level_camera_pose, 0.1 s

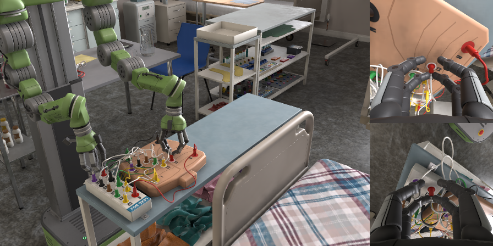R -345 779 1109, 19 98 -4, 17 0 99, 23, tips 18 -20 147, 18 19 146, -18 8 142, -18 -9 143. L -72 779 1208, -6 98 -19, 95 0 -30, 22, tips 18 19 147, 18 -19 146, -18 -9 142, -18 9 143. Base. Camera 855, -2 48 88, 100 3 0
R414695527519598496517500599023t500500500i500500500m500500500r500500500 L482695552494598481595500470022t500500500i500500500m500500500r500500500 B500500500

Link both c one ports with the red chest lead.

R414694527517599497517500599008t500507498i500491497m500500502r500501501 L482694552494598484595501470009t500494498i500508498m500500502r500499501
